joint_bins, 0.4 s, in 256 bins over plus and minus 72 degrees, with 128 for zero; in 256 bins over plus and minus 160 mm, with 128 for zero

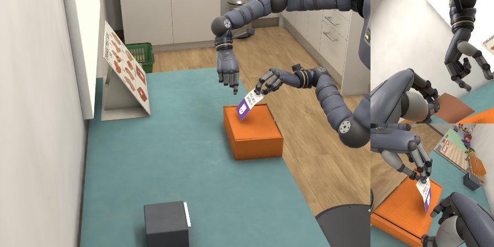R joints 80 34 -86 75 115 -66 -55, 565 -98 160, -8 -1 -100, 0 100 -1, 23, tips 15 20 125, 15 73 125, 6 44 74, -10 40 66, -22 39 59. L joints 35 9 -83 108 -59 -101 78, 493 -14 179, 81 18 -55, -54 -13 -83, 0, tips 15 -39 124, 23 -50 125, 6 -51 125, -10 -43 56, -22 -42 51. Torso joints 745. Base. Camera 842 1507 952, -5 -87 -50, -100 8 -4

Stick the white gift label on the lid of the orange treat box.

128 128 128 128 128 128 128 59 128 128 128 128 128 128 128 128 128 128 128 128 128 128 128 127 128 128 127 127 129 128 0 126 128 128 128 128 128 128 128 128 128 128 128 128 128 128 128 128 128 128
